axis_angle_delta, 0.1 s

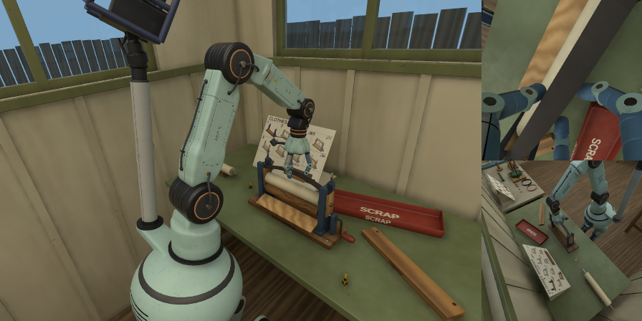R 388 -21 210, -12 0 -99, 99 0 -12, 40, tips 0 -28 147, 24 14 147, -25 14 147. Base. Camera -347 -580 740, 57 68 -45, 74 -67 -8

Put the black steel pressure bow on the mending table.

gripper: 3.2; thumb: 0.0 0.5 0.0; index: -0.5 -0.3 0.0; middle: 0.4 -0.2 0.0
base: 0.0 0.0 0.0
